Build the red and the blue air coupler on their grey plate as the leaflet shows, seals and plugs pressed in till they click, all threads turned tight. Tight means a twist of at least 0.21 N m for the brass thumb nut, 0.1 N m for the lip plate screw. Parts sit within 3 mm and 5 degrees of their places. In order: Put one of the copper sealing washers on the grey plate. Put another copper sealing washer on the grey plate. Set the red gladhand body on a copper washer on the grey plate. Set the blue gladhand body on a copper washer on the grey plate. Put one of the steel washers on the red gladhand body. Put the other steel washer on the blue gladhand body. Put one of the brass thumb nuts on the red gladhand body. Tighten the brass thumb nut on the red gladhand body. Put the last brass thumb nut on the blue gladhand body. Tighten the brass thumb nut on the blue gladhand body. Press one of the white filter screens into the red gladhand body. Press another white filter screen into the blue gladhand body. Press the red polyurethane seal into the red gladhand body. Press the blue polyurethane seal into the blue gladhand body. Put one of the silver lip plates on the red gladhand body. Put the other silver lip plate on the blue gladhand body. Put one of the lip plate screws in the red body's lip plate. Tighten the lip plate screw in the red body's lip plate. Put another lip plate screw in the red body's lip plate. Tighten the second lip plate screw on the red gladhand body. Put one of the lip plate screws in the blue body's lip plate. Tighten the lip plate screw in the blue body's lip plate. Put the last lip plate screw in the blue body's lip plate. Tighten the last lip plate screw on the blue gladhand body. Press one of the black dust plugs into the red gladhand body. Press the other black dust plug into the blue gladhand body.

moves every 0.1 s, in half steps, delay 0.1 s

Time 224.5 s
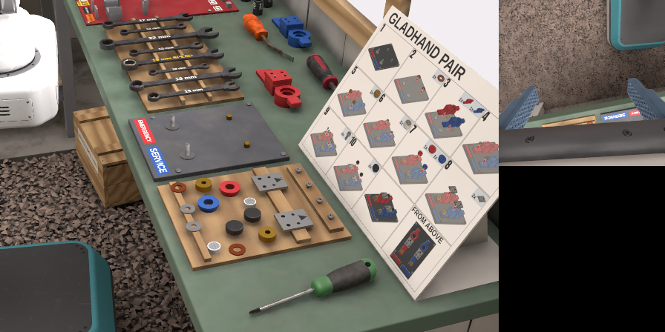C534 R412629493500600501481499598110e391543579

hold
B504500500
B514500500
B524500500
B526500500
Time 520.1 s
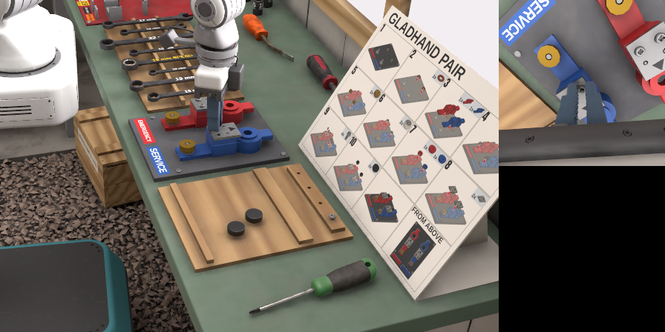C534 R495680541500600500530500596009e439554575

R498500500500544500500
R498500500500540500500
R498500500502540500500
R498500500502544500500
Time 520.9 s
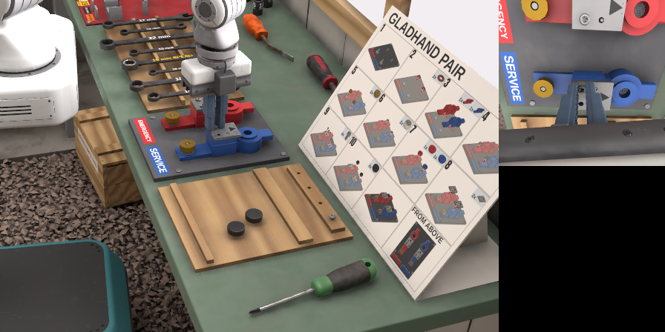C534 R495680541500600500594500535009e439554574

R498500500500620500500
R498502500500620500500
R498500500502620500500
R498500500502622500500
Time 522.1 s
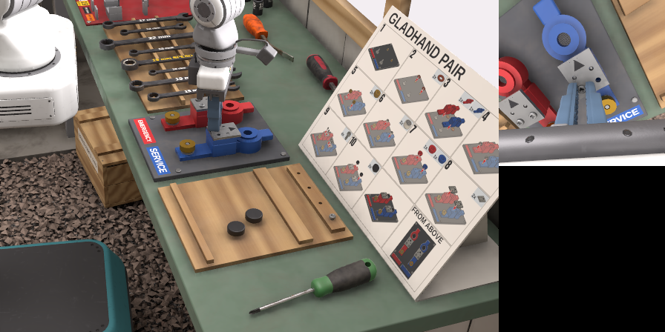C534 R494680541500600501498501400009e439554574

hold
hold
R500500500500500500510
R500500500500500500505
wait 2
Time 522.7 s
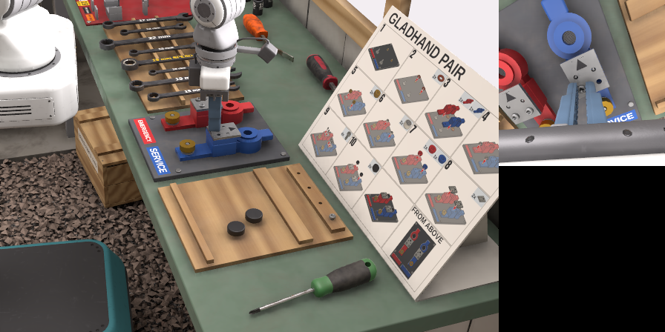C534 R494680541500600501498501400013e439554574

R500500500500488500500
R500500500498454500500
R500500500498424500500
R500500500500410500500
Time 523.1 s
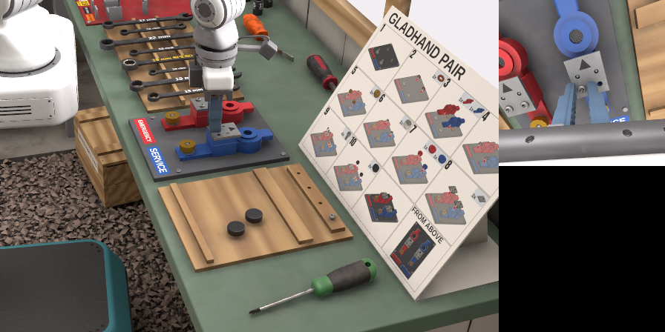C534 R494680541500600500520500402014e439554574

R500500500500408500500
R500500500500406500500
R500500500500418500486
R500500500500452500500
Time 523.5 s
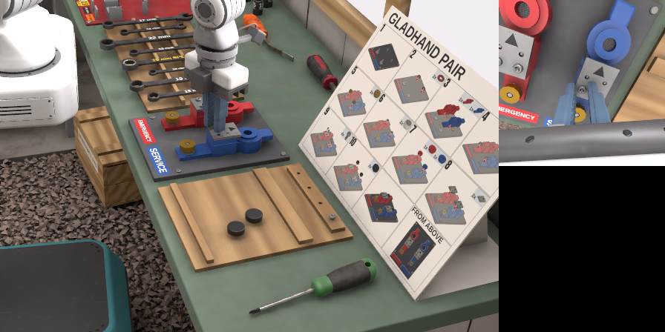C534 R494680541500600500580500440014e439554574

hold
hold
R498500500500510500500
R498500500500542500500
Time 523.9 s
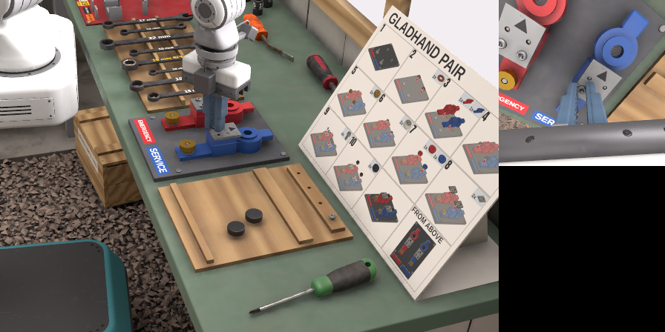C534 R495680541500600500583500444009e439554574

R498500500500572500500
R498500500500584500500
R498500500500586500500
R500500500500588500500
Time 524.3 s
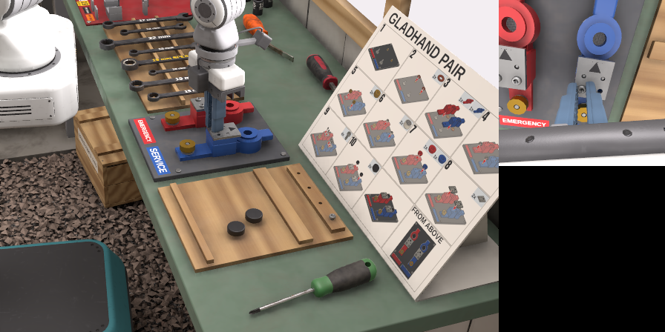C534 R494680541500600500541500409010e439554574

R500500500502588500500
R500500500502588500500
R500500500500578500500
R500500500500546500500
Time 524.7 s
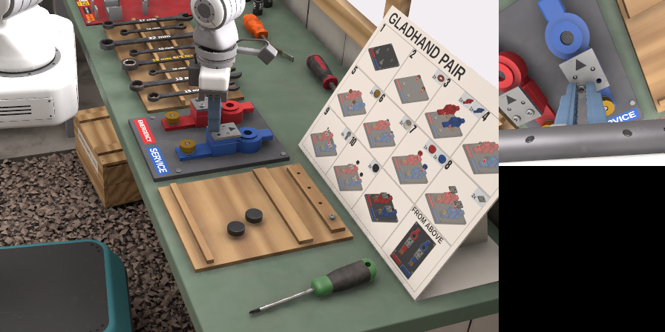C534 R494680541500600501481501402010e439554574

hold
hold
R500500500500500500510
R500500500500500500505
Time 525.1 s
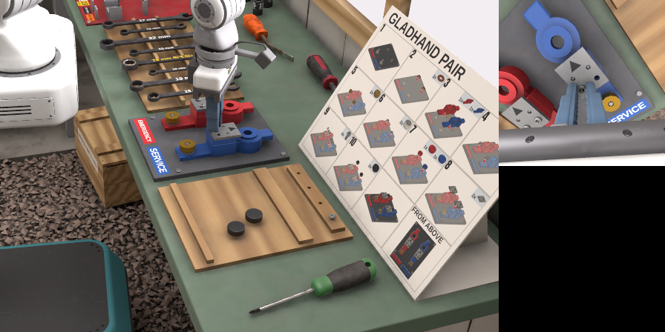C534 R494680541500600501475501403009e439554574

hold
hold
hold
R500496500
R500490500
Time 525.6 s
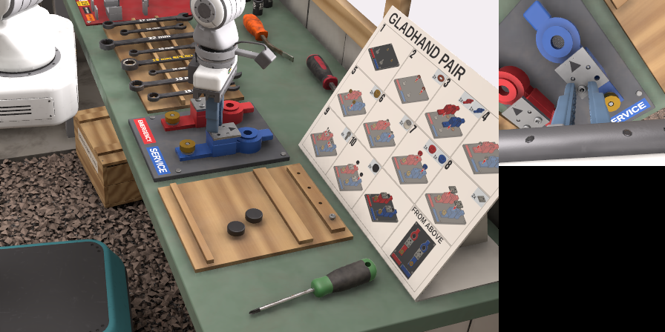C534 R494680541500600501475501403014e439554574

R507482492500492500500
R517476482498480500500
R523480475498458500500
R525488472500436500504
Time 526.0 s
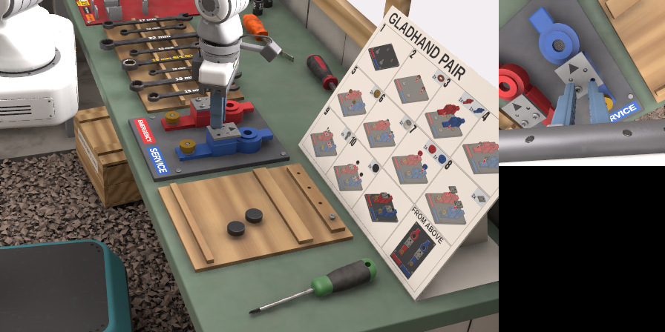C534 R497676538500600500490500400014e439554574

R526496470500424500500
R532498467500422500500
R536500466500420500500
R535500464500420500500
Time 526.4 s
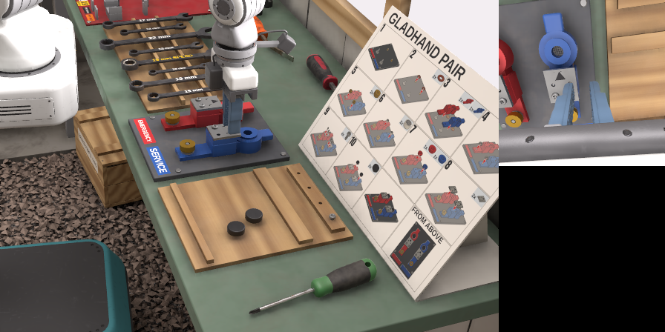C534 R503675532500600500538500407018e442557571

R535500464500420500500
R535500464498420500500
R535500462498420500500
R535498462500422500500
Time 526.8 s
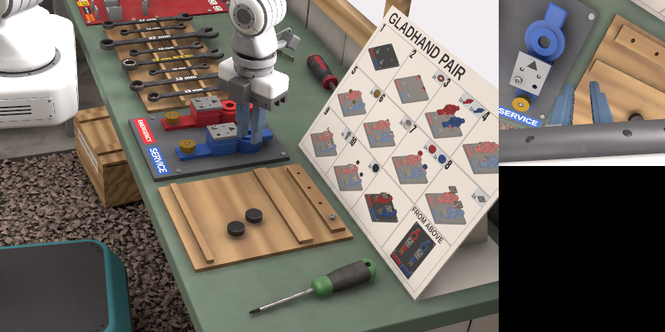C534 R511676524500600500587500450018e448563566

R535500462500422500500
R535500464500420498500
R535500464500420498500
R535498464500420500500
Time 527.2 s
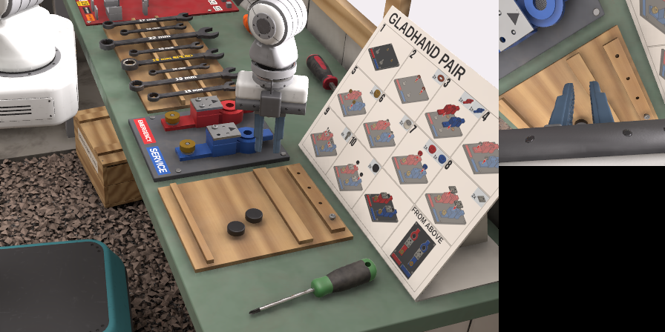C534 R518676517500600500600500498018e452567562

R535500462498420500500
R535500462498420500500
R535500464500420500500
R535500464500420500500
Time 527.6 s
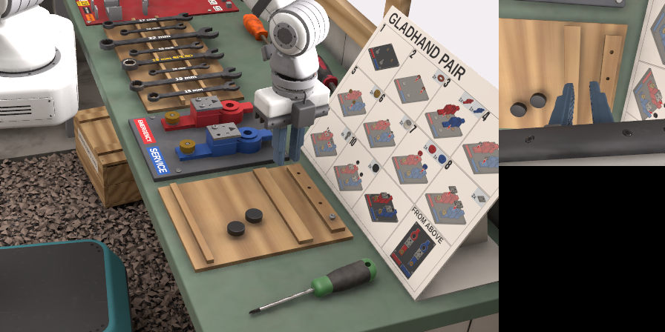C534 R526675508500600500581500559018e458576556

R535500464500422500500
R535498462498422498500
R535500462498420498500
R533500464500420500500
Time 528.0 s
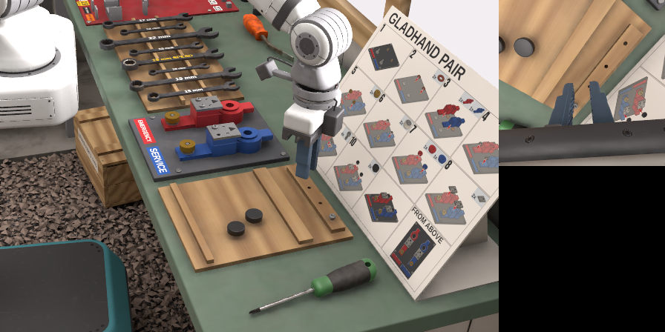C534 R534675500500600500535500594018e463585552

R532502467500420500500
R530506469500422500500
R527514474498432500500
R523522475498446500500
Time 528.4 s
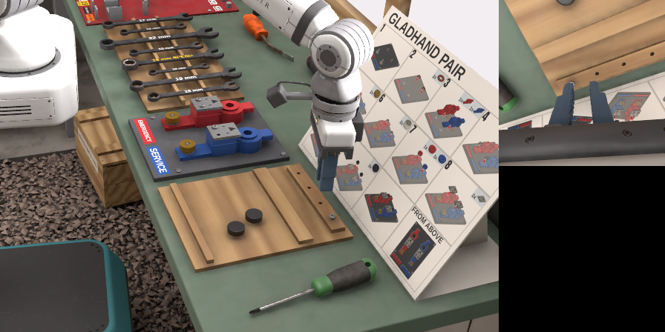C534 R539676494500600501487499599018e466593548

R519534482500468498500
R510544488500486498500
R503536495
R500518500
